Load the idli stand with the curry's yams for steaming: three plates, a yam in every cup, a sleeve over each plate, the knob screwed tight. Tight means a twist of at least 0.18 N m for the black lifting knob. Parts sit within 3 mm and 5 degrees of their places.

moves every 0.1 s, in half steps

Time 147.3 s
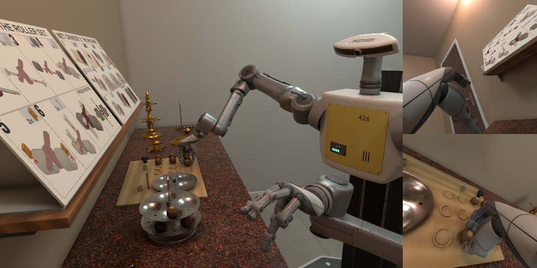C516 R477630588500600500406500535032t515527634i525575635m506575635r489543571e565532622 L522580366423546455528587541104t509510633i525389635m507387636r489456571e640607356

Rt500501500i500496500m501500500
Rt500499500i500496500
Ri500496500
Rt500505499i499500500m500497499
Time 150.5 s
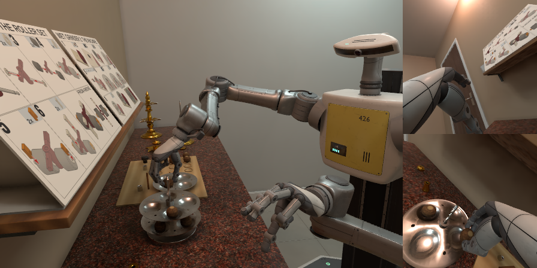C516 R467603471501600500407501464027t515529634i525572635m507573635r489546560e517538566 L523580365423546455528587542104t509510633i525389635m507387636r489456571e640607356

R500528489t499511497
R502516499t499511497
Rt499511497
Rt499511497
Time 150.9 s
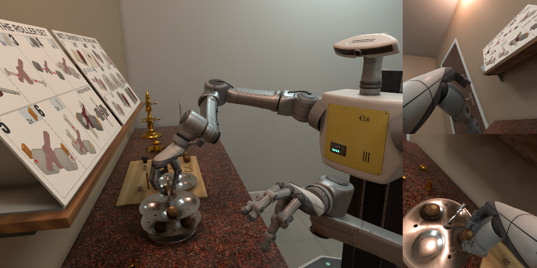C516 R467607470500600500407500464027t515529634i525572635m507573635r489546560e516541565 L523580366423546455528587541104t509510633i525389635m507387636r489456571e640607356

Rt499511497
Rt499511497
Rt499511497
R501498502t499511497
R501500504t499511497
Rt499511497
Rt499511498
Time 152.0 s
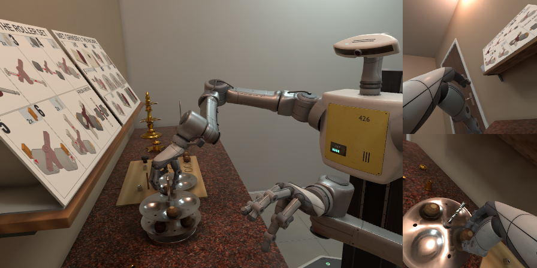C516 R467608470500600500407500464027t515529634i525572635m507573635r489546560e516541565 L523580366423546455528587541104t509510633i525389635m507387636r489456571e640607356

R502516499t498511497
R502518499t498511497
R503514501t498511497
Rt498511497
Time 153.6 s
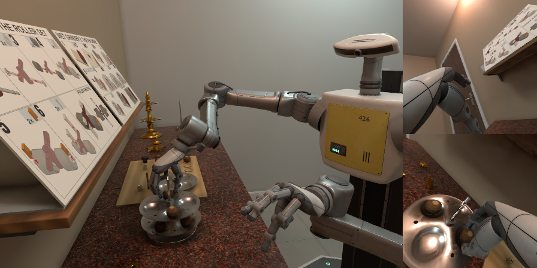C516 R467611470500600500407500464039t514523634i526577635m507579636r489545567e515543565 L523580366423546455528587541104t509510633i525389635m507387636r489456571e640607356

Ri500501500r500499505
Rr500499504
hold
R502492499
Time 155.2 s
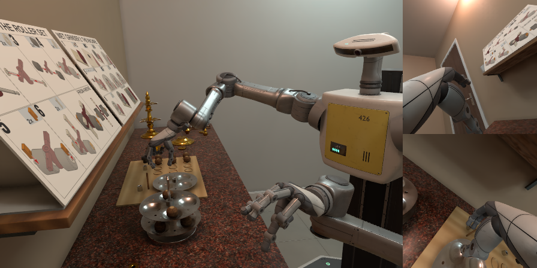C516 R455605522500600500400500492047t513519634i526583635m507583635r489544571e531536595 L523580366423546455528587541104t509510633i525389635m507387636r489456571e641607356

R487506640503524501500
R491508640501524502500
R495508639500524500500
R501510637500524500500
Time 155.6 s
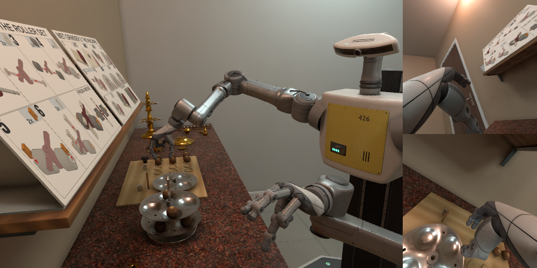C516 R453607550500600499400500509047t513519634i526583635m507583635r489544571e542536607 L523580366423546455528587541104t509510633i525389635m507387636r489456571e641607356

R505512637502522499500
R509514638502522499500
R514516638500524500500
R516518633501522502500
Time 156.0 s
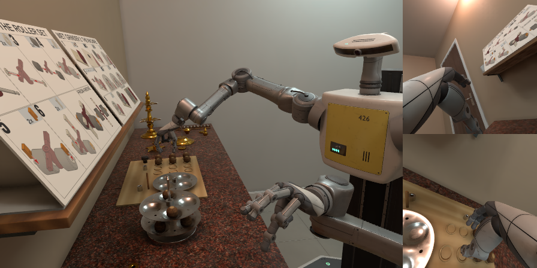C516 R454610575501600499403501523047t513519634i526583635m507583635r489544571e553534616 L522580366423546455528587541104t509510633i525389635m507387636r489456571e640607356

R516516627503522501500
R515524608502518499500
R513536579500514500500
R510540548
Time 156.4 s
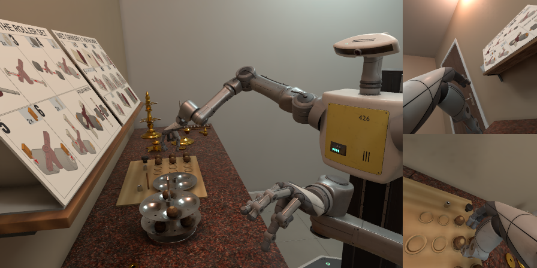C516 R457617599500600499407500536047t513519634i526583635m507583635r489544571e560533619 L523580366423546455528587541104t509510633i525389635m507387636r489456571e641607356

R506534521501504502500
R504522505
R502508499
hold
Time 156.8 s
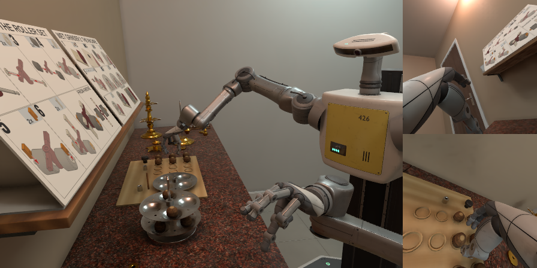C516 R457621601500600500407500537047t513519634i526583635m507583635r489544571e559534619 L522580366423546455528587541104t509510633i525389635m507387636r489456571e640607356

hold
hold
hold
R503496497
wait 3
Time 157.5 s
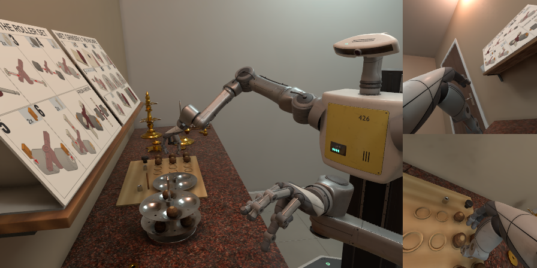C516 R457621600500600500407500537047t513519634i526583635m507583635r489544571e559534619 L522580366423546455528587541104t509510633i525389635m507387636r489456571e640607356

R503504497
R503514497t500502500i500499500m500499500
R503528497t501506500i500495500m500496500
R503536497
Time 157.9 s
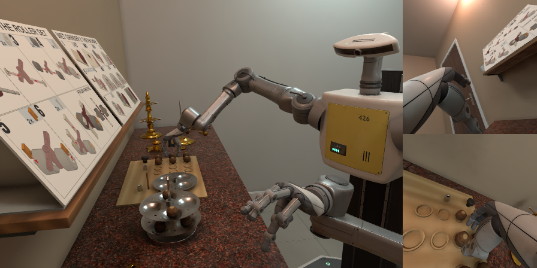C516 R458625600500600500407500537041t514523634i526580635m507580635r489544571e558535619 L522580366423546455528587541104t509510633i525389635m507387636r489456571e640607356

R503534497t501505500i500495500m500496500
R502522499t501504500i500495500m500496500
R502508499500500500500t501504500m500496500
Rt501504500i500495500m500496500
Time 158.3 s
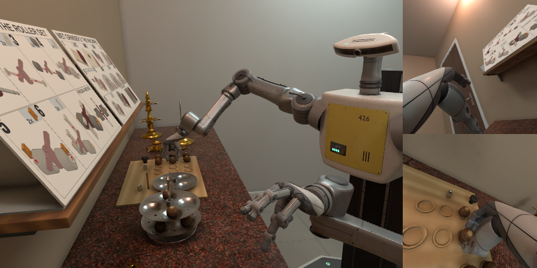C516 R458630600500600500407500537031t515528634i526574635m507576635r489544571e556537618 L522580366423546455528587541104t509510633i525389635m507387636r489456571e640607356

R504498499t501504500i500495500m500496500
Rt500500499i499500500m499500500
Rt500505499i500499500m500499500r500500499
Rt501509498i499497499m500497499r500500497
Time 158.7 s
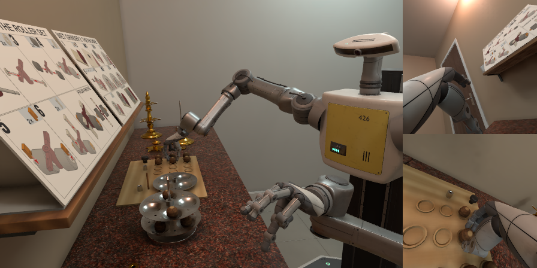C516 R458630600500600500407500537030t515528634i526574636m507575635r489544571e556537618 L522580366423546455528587541104t509510633i525389635m507387636r489456571e640607356

Rt501512498i500495499m500495499
Rt501510497m500495498r500500497
Rt501511497i499494498m500494498r500500497
Rt500511497r500500497
R502496499t500511498r500500497
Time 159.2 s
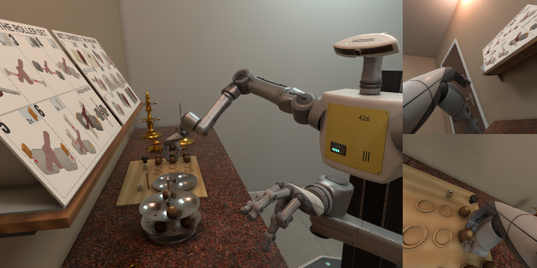C516 R458630600500600500407500537028t515530634i526573635m507574635r489544566e556537618 L522580366423546455528587541104t509510633i525389635m507387636r489456571e640607356

R502486499t500511498r500501497
R501472497t500511498r500501497
R502452489t500511497r500501497
R503438473t500511497
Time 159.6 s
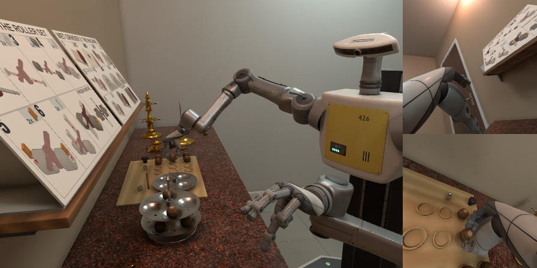C516 R457625599500600500407500537028t515529634i525573635m507574635r489545562e557535619 L522580366423546455528587541104t509510633i525389635m507387636r489456571e640607356

R501440442t500511497r500501498
R501450412t500511497
R499456385t500511497r499501499
R500456371t500511497
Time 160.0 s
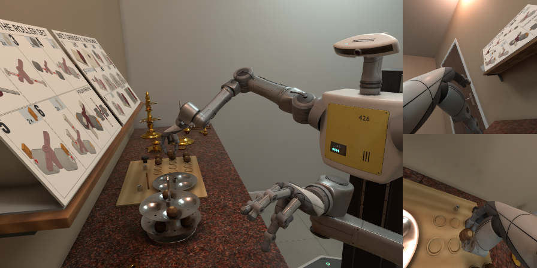C516 R457614583500600500407500537028t515529634i525573635m507574635r489546560e555535617 L522580366423546455528587541104t509510633i525389635m507387636r489456571e640607356

R503456366t500511497r500501500
R502458364500498500500t500511497
R500460365t500511497e434508446
R500460365t500511497
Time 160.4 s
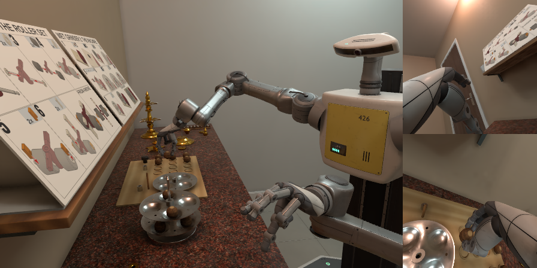C516 R457607555500600500407500536028t515529634i525573635m507574635r489547560e544537609 L522580366423546455528587541104t509510633i525389635m507387636r489456571e640607356

R500460365t500511497
R502464364t500511498
R502464364500498500500t500511498
R501464363t500511497e433502401
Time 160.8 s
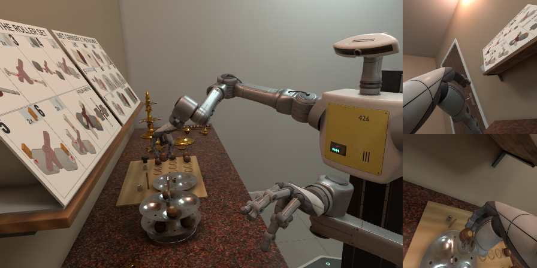C516 R457599528500600500407500536028t515529634i525573635m507574635r489547560e530538594 L522580366423546455528587541104t509510633i525389635m507387636r489456571e640607356

R501466363t500511497i500495499e439496397
R501466363500498500500t500511497
R501470363t499511497
R501470363t499511497
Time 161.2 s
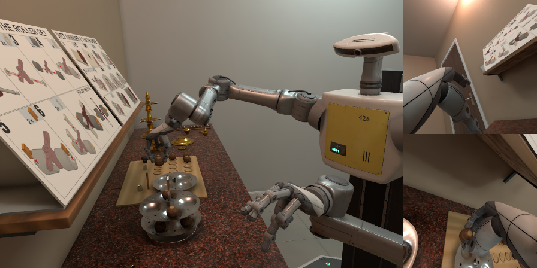C516 R456593500500600500406500535028t515530634i526573635m507574635r489547560e519538573 L523580366423546455528587541104t509510633i525389635m507387636r489456571e640607356

R501472363t499511498e465500374
R502472364t499510498e474496371
R502474369t499511498e483498370
R502478375t499511497e492498372
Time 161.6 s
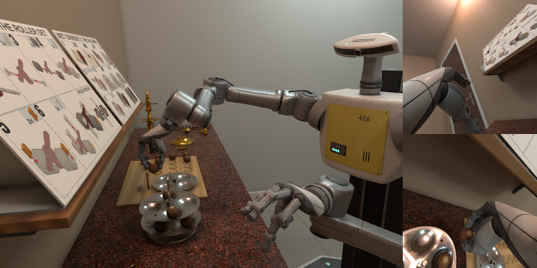C516 R456588472501600501406500535028t515529634i526573635m507574635r489547560e513537547 L523580365423546455528587541104t509510633i525389635m507387636r489456571e640607356

R503488394t499511497
R501506418499498503500t499511497
R501536451t499511497
R502564476t499511497
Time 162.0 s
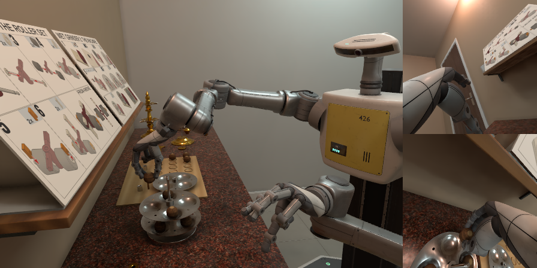C516 R456589453500600501406500534028t515530634i526573635m507574635r489547560e513539529 L523580365423546455528587542104t509510633i525389635m507387636r489456571e640607356

R500580494t499511497
R500578500t499511497e495540493
R501562504t499510497
R503538503t499510497
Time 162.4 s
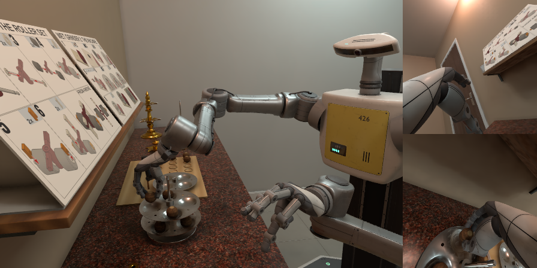C516 R456605452500600500406500534028t515529634i526573635m507574635r489547560e512547528 L523580365423546455528587542104t509510633i525389635m507387636r489456571e641607356

R503516503t499511498
Rt499511498
Rt499511498
R501498502t499511497
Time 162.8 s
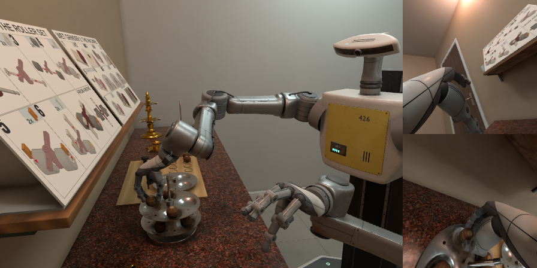C516 R456607452500600500406500534028t515529634i526573635m507574635r489547560e512548528 L523580365423546455528587541104t509510633i525389635m507387636r489456571e641607356

R501500502t499511497
R501506502t499511497
R501514502t499510497
R501518502499500498500t499510497
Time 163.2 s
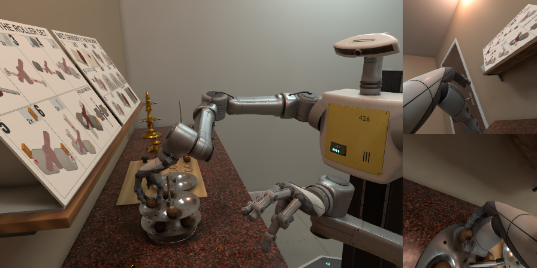C516 R456609452500600500406500534028t515529634i526573635m507574635r489547560e512549528 L523580365423546455528587541104t509510633i525389635m507387636r489456571e641607356

R501516502t499511497
R501508502500500500500t499511498
R503502503t499508499i499496500m500496499
R503500503t500503500i500499500m500499500
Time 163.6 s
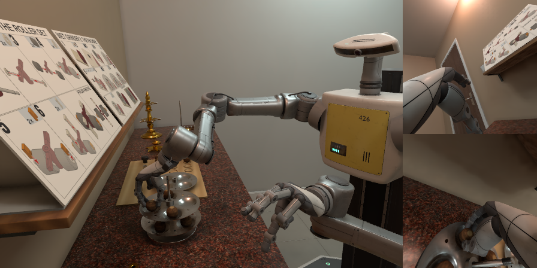C516 R456611452500600500406500534028t515529634i526573635m507574635r489547560e512550528 L523580365423546455528587541104t509510633i525389635m507387636r489456571e641607356

Rt500500499i500501500m500501500
R501498502t500500499
Rt500499500i500501500m500501500
Rt500499500i500501500m500501500
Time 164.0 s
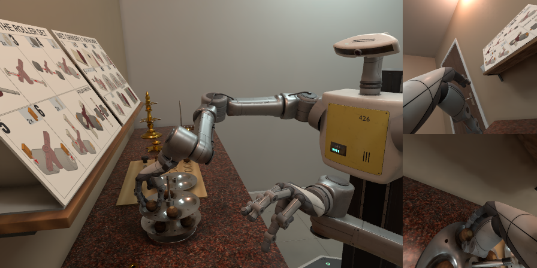C516 R456611453500600500406500534032t515527634i526574635m507576635r489547560e512551528 L523580365423546455528587541104t509510633i525389635m507387636r489456571e641607356

Rt500497500i500503500m500503500
hold
Rt500497500m500501500r500498504
Rr500499506
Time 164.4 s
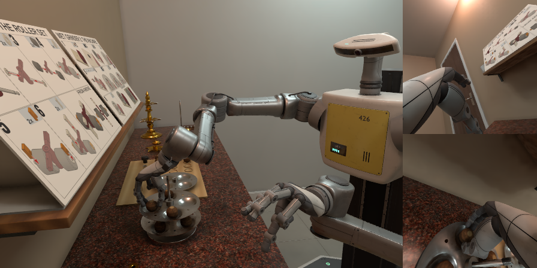C516 R456611453500600500406500534037t514525634i526577635m507578635r489546563e512550528 L523580365423546455528587541104t509510633i525389635m507387636r489456571e641607356

Ri499501500r500499506
Rt500499500r500499506
hold
Rr500499504
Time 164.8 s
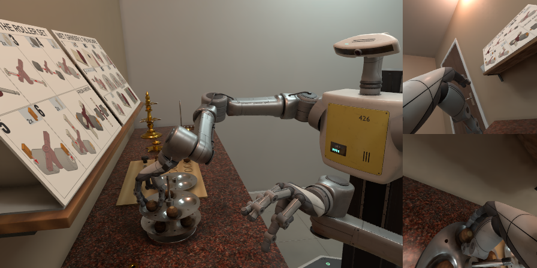C516 R456611453500600500406500534038t514524634i525578635m507578635r489544569e512550528 L523580365423546455528587541104t509510633i525389635m507387636r489456571e641607356

Rr500499502
hold
hold
hold
R501500504
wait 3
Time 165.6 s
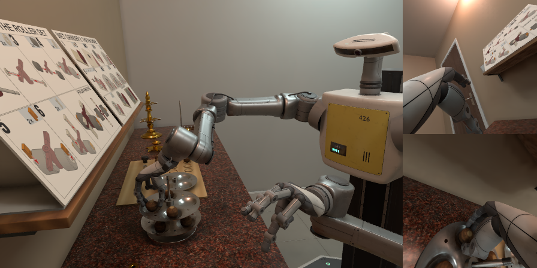C516 R456611453500600500406500534038t514524634i525578635m507578635r489543571e512551528 L523580365423546455528587541104t509510633i525389635m507387636r489456571e641607356

R503486501
R503468501
R503440501
R501420504e505460496
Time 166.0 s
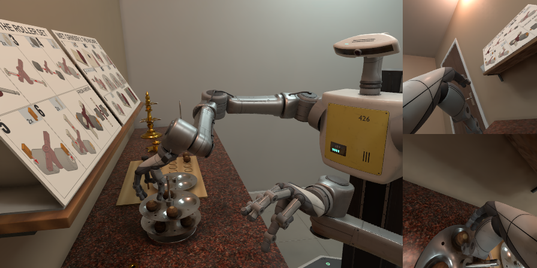C516 R456603453500600500406500534038t514524634i525578635m507578635r489543571e512548529 L523580365423546455528587541104t509510633i525389635m507387636r489456571e641607356

R500412511e506452498
R496420523t500498500i500502500m500502500
R487446550502498499500t499495500i500505500m500505500
R478476577504494499500i500504500
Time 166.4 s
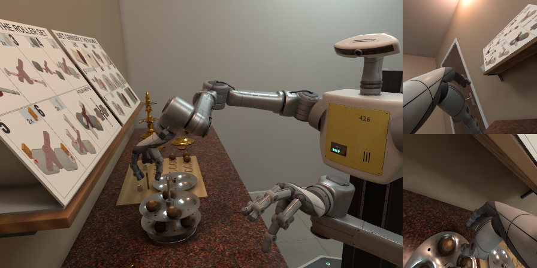C516 R454590459500600501406500533045t514521634i525581635m507581635r489543571e513539533 L523580365423546455527587542104t509510633i525389635m507387636r489456571e640607356

R468496608506492498500
R463506627506492498500e502502595
R463510638506494498500e509502602
R465510639506492500500e513502598
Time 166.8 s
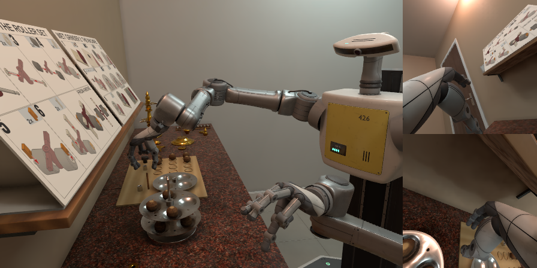C516 R446591485501600505404500528048t513519634i525582635m507583635r489543571e514539553 L523580366423546455528587541104t509510633i525389635m507387636r489456571e641607356

R467514639506492500500e519504595
R469514638506492500500e524504591
R474516640506492498500e530502589
R479516641506492498500e532504584
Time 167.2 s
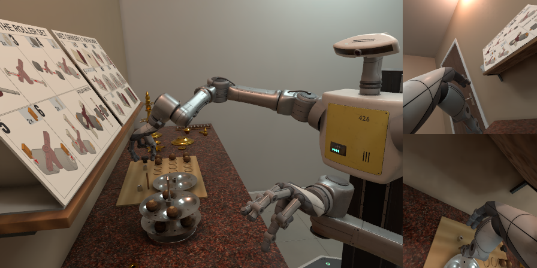C516 R440595514502600509402500522048t513519634i525582635m507583635r489543571e519539573 L523580366423546455528587541104t509510633i525389635m507387636r489456571e641607356

R483518641506492498500e535506581
R487518640506492500500e541502579
R491520640506492500500e543500574
R494522641506492500500e545498568
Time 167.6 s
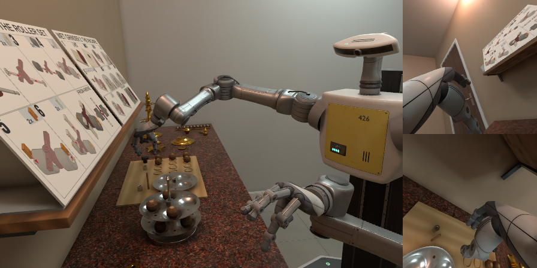C516 R437599543502599514401500516048t513519634i525582635m507583635r489543571e528539590 L523580366423546455528587541104t509510633i525389635m507387636r489456571e641607356

R498522642504492500500
R502524640506492500500
R506526639506492500500
R507528636506492500500
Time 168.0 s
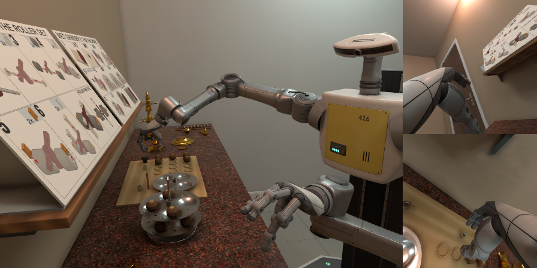C516 R437605572502598518400500510048t513519634i525582635m507583635r489543571e538539603 L522580366423546455528587541104t509510633i525389635m507387636r489456571e641607356

R509530631504494500500
R509534619504494499500
R508548589504496499500
R506560555
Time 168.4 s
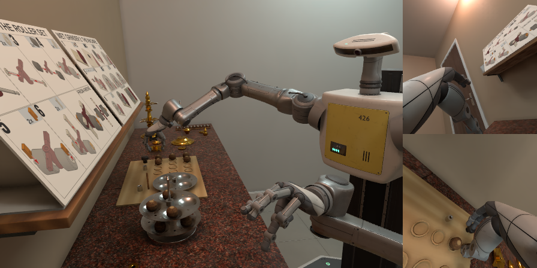C516 R438612593502598520400501506048t513519634i525582635m507583635r489543571e545539610 L523580366423546455528587541104t509510633i525389635m507387636r489456571e641607356

R504554526503498501500
R502536510
R503516501
hold
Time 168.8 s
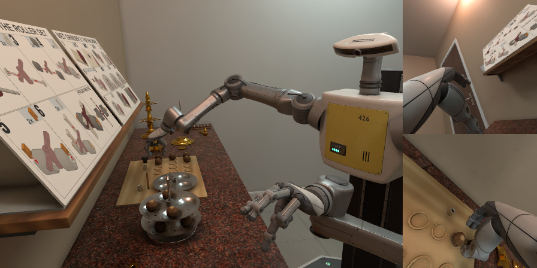C516 R438621597501598521400500505048t513519634i525582635m507583635r489543571e544542610 L522580366423546455528587541104t509510633i525389635m507387636r489456571e641607356

hold
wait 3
R503496497
R502496495
hold
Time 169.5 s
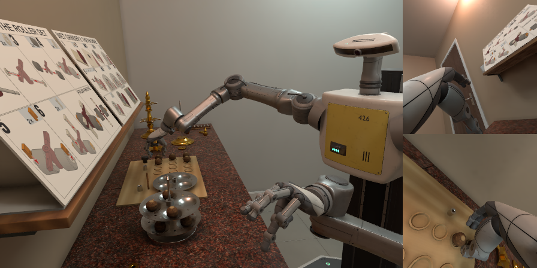C516 R438621596501598521400500505048t513519634i525582635m507583635r489543571e544542610 L522580366423546455528587541104t509510633i525389635m507387636r489456571e641607356

hold
hold
R504504500
R504514500t500502500i500498500m500498500
R503526503t501505500i500495500m500495500
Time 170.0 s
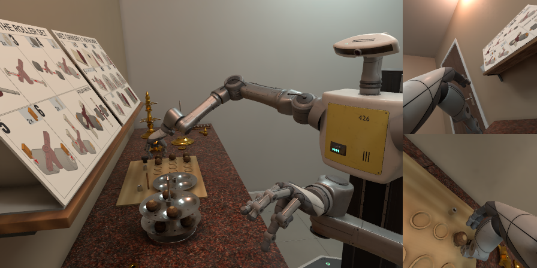C516 R439624596501598521400500505046t514520634i525581635m507582635r489543571e544543610 L523580366423546455528587541104t509510633i525389635m507387636r489456571e641607356

R504534505i500495500e488510492
R505532507t501504500i500495500m500495500
R504520505t501503500i500495500m500495500
R503508503t500503500i500495500m500495500
